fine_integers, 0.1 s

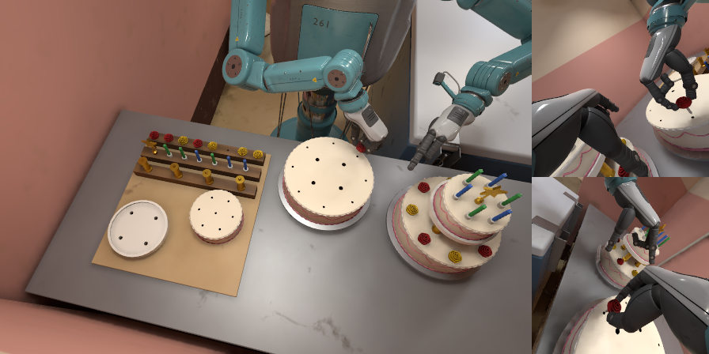R 435 121 155, 0 0 -100, 53 85 0, 12, tips 15 27 124, 16 64 125, 6 45 62. L 462 240 193, 39 -28 -88, -81 35 -47, 71, tips 15 12 123, 15 -104 124, 6 -44 75. Base. Camera 914 -22 842, -44 -10 -89, -22 98 0
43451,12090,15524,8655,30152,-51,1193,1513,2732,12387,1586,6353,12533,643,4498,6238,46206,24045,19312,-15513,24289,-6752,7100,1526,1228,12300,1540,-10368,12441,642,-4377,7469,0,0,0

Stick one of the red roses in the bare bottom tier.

43670,12054,15324,8651,30160,-34,0,1620,4027,12116,1755,4991,12129,643,4501,6229,46209,24044,19306,-15513,24289,-6750,7117,1524,1199,12310,1527,-10570,12417,664,-4371,7461,-3,-22,1
